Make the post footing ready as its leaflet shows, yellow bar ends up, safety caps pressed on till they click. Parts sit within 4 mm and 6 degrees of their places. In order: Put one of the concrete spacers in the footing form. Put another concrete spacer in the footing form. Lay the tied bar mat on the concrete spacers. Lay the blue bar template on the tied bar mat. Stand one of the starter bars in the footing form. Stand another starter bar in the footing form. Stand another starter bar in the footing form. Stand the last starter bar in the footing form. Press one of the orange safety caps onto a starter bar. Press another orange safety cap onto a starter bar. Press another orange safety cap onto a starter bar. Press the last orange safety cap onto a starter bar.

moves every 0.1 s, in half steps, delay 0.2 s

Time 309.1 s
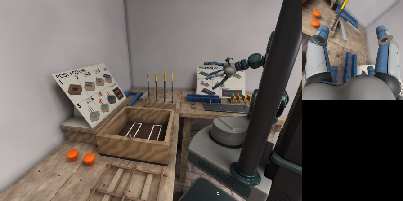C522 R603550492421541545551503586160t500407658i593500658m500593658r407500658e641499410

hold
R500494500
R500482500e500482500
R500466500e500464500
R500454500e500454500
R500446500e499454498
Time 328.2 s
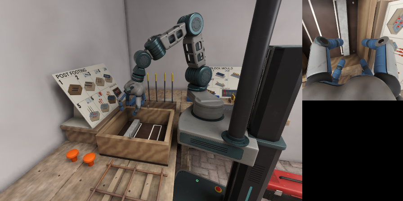C522 R472566420469595506456480588077t500452657i548500657m500548657r452500657e553475439

R513422585495526505500
R514428587495528505500
R516432590495530505500
R519434593495530505500
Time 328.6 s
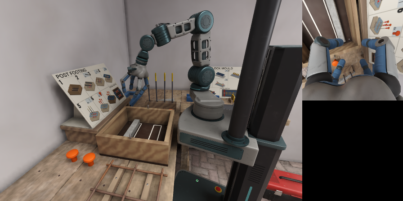C522 R474552435466594507471482594077t500452657i548500657m500548657r452500657e565473445

R521438595495532505500
R522444598493532502500
R523448600493532502500
R525452603492534500500
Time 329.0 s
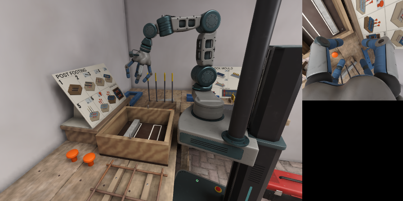C522 R479537457465593511496487599077t500452657i548500657m500548657r452500657e573473446

R528458604492534498500
R530464606492532498500
R534472607492532498500
R538480609490532497500
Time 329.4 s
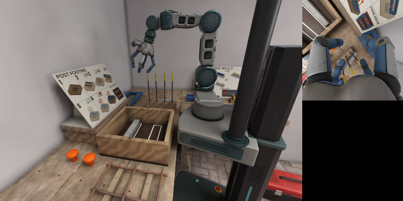C522 R485528479468594513520493598077t500452657i548500657m500548657r452500657e573473447

R540492607491530495500e481510538
R545508604491530495500
R550522600489528495500
R551542590489526495500
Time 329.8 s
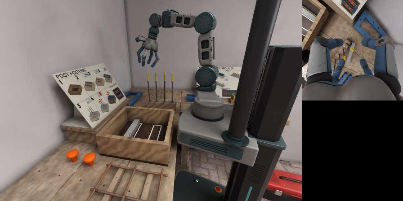C522 R492525499474596513538498592077t500452657i548500657m500548657r452500657e570475454

R550564579489524495500
R549580560489520495500
R546592544491514495500
R538602528493506494500
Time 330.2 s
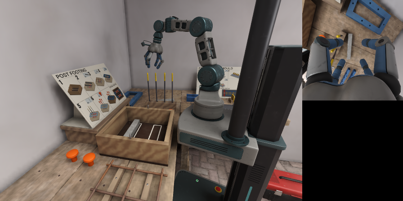C522 R503536516479597509555504583077t500452657i548500657m500548657r452500657e568478463

R535608516493502494500e505520520
R529612508493500496500
R524612503495500496500
R517610499495500496500
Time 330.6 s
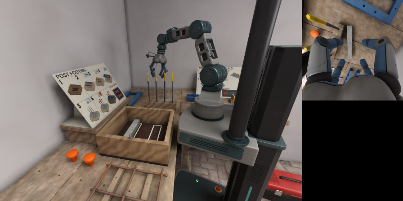C522 R512560522484599503559508581077t500452657i548500657m500548657r452500657e569482468

R512606495495500496500
R511594497496500499500
R507580498498500499500
R502560499
